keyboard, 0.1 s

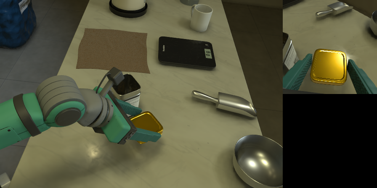R 64 549 432, 63 68 39, 52 0 -85, 81. Camera 636, 7 71 70, 100 -10 0

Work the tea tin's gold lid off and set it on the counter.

> f15 x10
